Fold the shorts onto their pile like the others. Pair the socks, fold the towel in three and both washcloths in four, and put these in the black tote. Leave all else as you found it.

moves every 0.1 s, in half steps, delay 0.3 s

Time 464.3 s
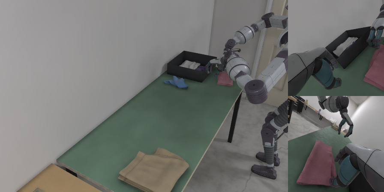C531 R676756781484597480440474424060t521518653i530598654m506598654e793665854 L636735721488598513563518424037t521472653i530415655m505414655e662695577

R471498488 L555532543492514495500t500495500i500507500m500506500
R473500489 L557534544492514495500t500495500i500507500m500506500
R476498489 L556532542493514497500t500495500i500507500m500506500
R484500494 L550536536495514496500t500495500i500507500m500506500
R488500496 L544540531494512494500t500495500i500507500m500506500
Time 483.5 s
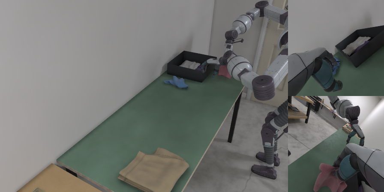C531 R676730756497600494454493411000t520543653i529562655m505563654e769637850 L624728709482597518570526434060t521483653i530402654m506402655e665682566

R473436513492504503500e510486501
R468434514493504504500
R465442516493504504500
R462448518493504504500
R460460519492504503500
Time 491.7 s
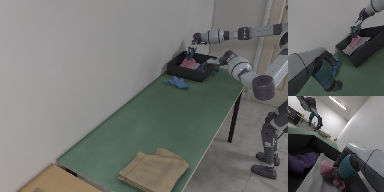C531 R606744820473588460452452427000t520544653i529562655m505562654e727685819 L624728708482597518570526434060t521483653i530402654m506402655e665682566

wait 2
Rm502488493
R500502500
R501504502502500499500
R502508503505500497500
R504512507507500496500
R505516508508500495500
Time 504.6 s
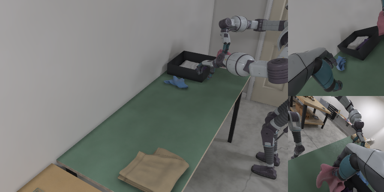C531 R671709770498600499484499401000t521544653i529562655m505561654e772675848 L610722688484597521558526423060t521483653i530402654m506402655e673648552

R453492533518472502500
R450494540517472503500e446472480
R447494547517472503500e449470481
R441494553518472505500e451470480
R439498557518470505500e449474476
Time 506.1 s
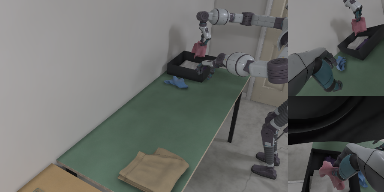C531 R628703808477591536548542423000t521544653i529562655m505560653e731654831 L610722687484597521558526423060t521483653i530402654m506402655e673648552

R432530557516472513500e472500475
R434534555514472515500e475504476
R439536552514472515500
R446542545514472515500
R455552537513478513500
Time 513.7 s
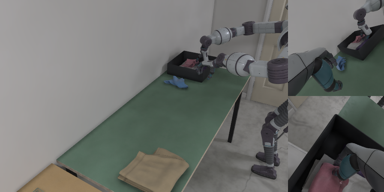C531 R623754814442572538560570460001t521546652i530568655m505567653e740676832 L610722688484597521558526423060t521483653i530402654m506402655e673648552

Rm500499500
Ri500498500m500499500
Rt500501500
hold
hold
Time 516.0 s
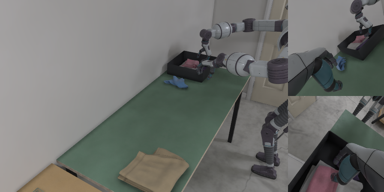C531 R630740810453583531569556454035t522531653i530586654m506585654e739669834 L610722688484597521558526423060t521483653i530402654m506402655e673648552

R483478511497500495500
R483480511498500497500
R487484509
R488488508499500498500
hold
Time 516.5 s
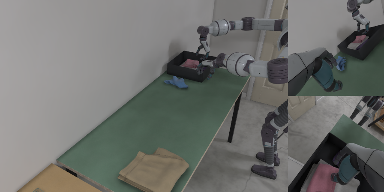C531 R627734812457586528572551453035t522531653i530586654m506585654e735665832 L610722688484597521558526423060t521483653i530402654m506402655e673648552

hold
hold
R498498501499506498500
R496494501499514498500
R493490500496524498500
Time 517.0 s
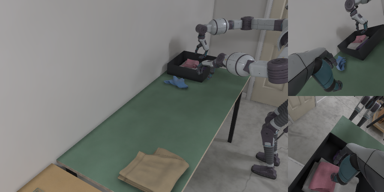C531 R625732813458587527572550452035t522531653i530586654m506585654e732664830 L610722688484597521558526423060t521483653i530402654m506402655e673648552

R490488499495530496500
R488486503492534495500
R488484503492538495500
R489486505492540495500e482492488
R487486502492540495500
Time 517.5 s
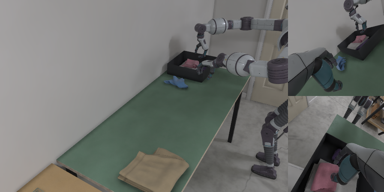C531 R624730814464588531566547441035t522531653i530586654m506585654e730664829 L610722688484597521558526423060t521483653i530402654m506402655e673648552

R488488503492540495500
R489490502492540495500
R491494504492540495500
R488492503492540495500
R491498504493540497500
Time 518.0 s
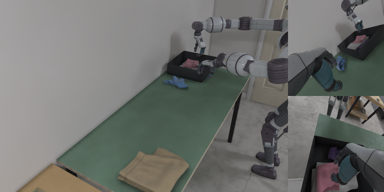C531 R621726815479592534543540419035t522531653i530586654m506585654e726663825 L610721688484597521558526423060t521483653i530402654m506402655e673648552

R489498502494540499500
R492500503496540501500e506500506
R492500503496540501500e508498509
R492500503497540502500e512502511
R492500503497542502500e514508510
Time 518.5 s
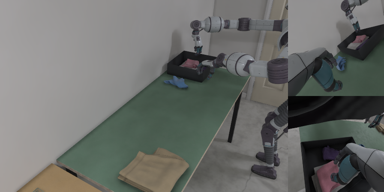C531 R619725815495594533513534407035t522531653i530586654m506585654e724665823 L610722688484597521558526423060t521483653i530402654m506402655e673648552

R492498503497542502500e517506511
R494500502495540503500e518506512
R494502502495540503500
R492500503495540503500
R492500503497540502500
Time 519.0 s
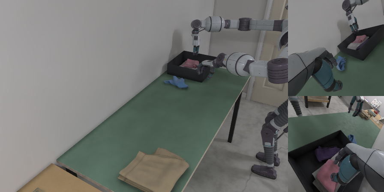C531 R618725816506595530479531407035t522531653i530586654m506585654e726665825 L610721688484597521558526423060t521483653i530402654m506402655e673648552

R494500502497540502500
R494498502497542502500
R494500502496542501500
R492500503496540501500e516498513
R491502501497540502500e516496513
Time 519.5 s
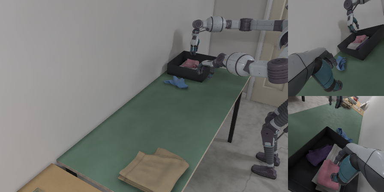C531 R616725816514596523447527419035t522531653i530586654m506585654e730667828 L610722688484597521558526423060t521483653i530402654m506402655e673648552

R491504501498540501500
R488504500500542500500
R488510500502542499500
R487516499502540499500
R488518500502540499500
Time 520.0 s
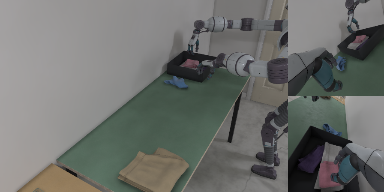C531 R614725816520597514422525443035t522531653i530586654m506585654e733667831 L610721688484597521558526423060t521483653i530402654m506402655e673648552

R489522498502540499500
R490526499502542499500
R492528498502542499500e500502500
R494532499502540499500e501502502
R496536501502540499500
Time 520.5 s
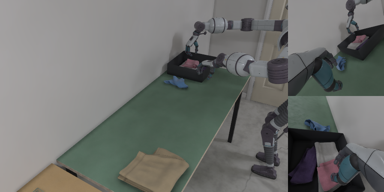C531 R612729815526596507407527474035t522531653i530586654m506585654e734667830 L610722688484597521558526423060t521483653i530402654m506402655e673648552

R498548501500538500500
R499558503501534502500
R501560502501526502500
R500548500500518500500
R500526500500510500500
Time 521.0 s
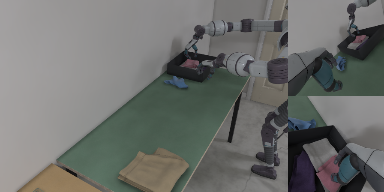C531 R610738815528596497404528508035t522531653i530586654m506585654e733670830 L610722687484597521558526423060t521483653i530402654m506402655e673648552

hold
hold
R500500500
hold
R500504500
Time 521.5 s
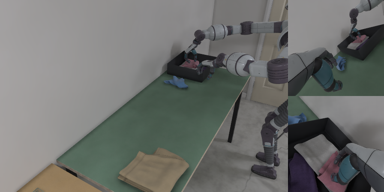C531 R610748815527596493407528522035t522531653i530586654m506585654e733675829 L610722688484597521558526423060t521483653i530402654m506402655e673648552

R500510500
R500514500
R500516500
R500512500
hold
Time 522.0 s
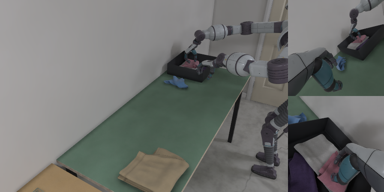C531 R610748815527596493406528522035t522531653i530586654m506585654e733675829 L610722688484597521558526423060t521483653i530402654m506402655e673648552

hold
Rt500502500
Rt500505499i500497500m500499500
R500502500t500508498i500495499m500498499
R500506500m500497499
R500512500t500503500i500498500m500498500e499498498
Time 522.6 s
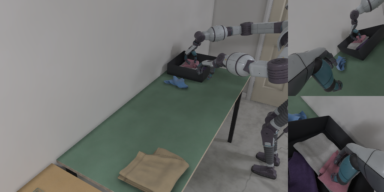C531 R610751815527596493406528522034t522531653i530586654m506585654e733676828 L610722688484597521558526423060t521483653i530402654m506402655e673648552

Rt500493502i500504501m500502501
hold
hold
hold
hold
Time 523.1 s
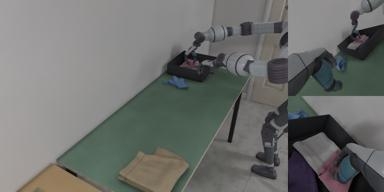C531 R610752815527596493406528522026t522537652i530582654m506583654e733676828 L610721688484597521558526423060t521483653i530402654m506402655e673648552

hold
R500502500i500502500
R500504500
hold
Ri500501501
hold
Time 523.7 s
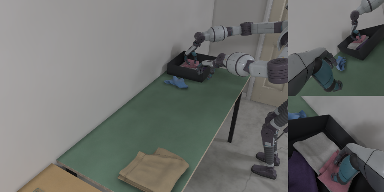C531 R610752815527596493406528522034t522531653i530585654m506585654e733676828 L610722688484597521558526423060t521483653i530402654m506402655e673648552

hold
R500502500m499500500
hold
R500504500
hold
Ri501501500
Rm500501501
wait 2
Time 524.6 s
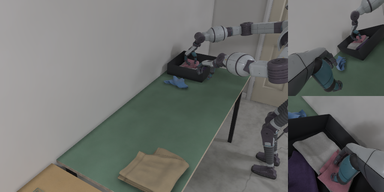C531 R610753815527596493406528522035t522531653i530585655m505585654e733676828 L610722687484597521558526423060t521483653i530402654m506402655e673648552

R500502500i500501500
Rm501500500
R498504501
hold
Rm500501500
Ri499501500
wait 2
R500502500
R500504500
hold
Ri500502500m500502500
hold
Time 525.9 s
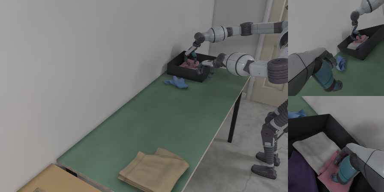C531 R610754815527596493406528522034t522530653i529585654m506585654e733677828 L610722687484597521558526423060t521483653i530402654m506402655e673648552

hold
R497502499
R496502501m499502501
R493502500i501501501
R489500502
R488500503m500501501
R488502503
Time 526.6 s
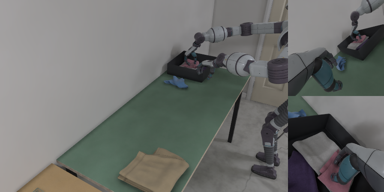C531 R610754815527596493406528522035t522531653i529585654m506585654e733677827 L610721688484597521558526423060t521483653i530402654m506402655e673648552

R488502500
R488502500
R488502503i500502500
R489502502
R491502501
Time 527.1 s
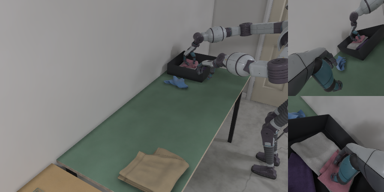C531 R607754815527596493406528522034t522530653i530585655m505585655e730677825 L610722687484597521558526423060t521483653i530402654m506402655e673648552

R494502502
R496502501i499502500m501501500
hold
hold
hold
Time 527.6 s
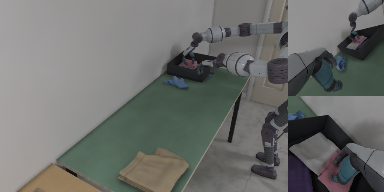C531 R605754816527596493406528522035t522530653i530585655m505585655e728677823 L610721687484597521558526423060t521483653i530402654m506402655e673648552

R500490500
R500476500
R500458500
R500448500i501501501m499500500
R504442499503504508500i501499500e518470524
R511442498504506514500
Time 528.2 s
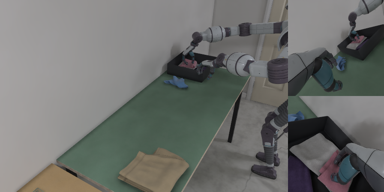C531 R605752816527596493406527522035t522530653i529586654m506586655e728676824 L610722688484597521558526423060t521483653i530402654m506402655e673648552

R524446496507510517500
R532448491506510520500
R542450487507510522500
R548454485507510522500
R549458484506510520500
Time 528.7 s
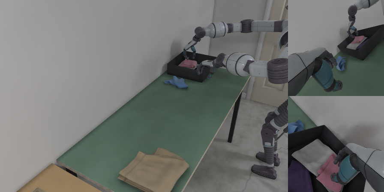C531 R607738815519598495406519526035t522530653i530586655m505586655e735670830 L610722687484597521558526423060t521483653i530402654m506402655e673648552

R551462483506510520500e565494537
R552464480506508520500e561494532
R555466481507506517500
R558470479508506516500
R561474477507506514500
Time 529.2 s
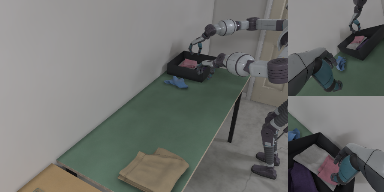C531 R617727812499600501407499535035t522530653i530586655m505586655e752669841 L610722687484597521558526423060t521483653i530402654m506402655e673648552

R560478475507506514500
R555480478506506513500e548502514
R546488482505504511500e538500511
R534492487503502508500
R519500492
